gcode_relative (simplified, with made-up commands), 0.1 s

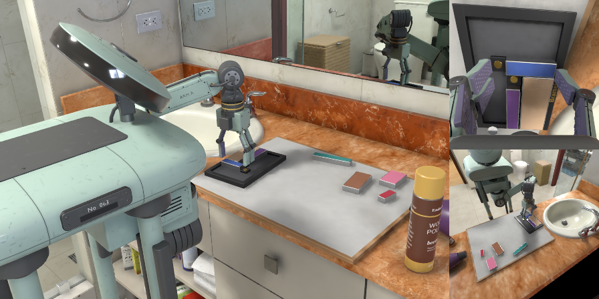R 564 154 60, 0 0 -100, -24 97 0, 82. Base. Camera -269 -825 673, 57 71 -42, 76 -65 -6

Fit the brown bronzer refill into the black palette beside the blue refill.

G91 G1 X6.9 Y-13.3 Z1.5 A0.0 B0.0 C3.9 S104.7
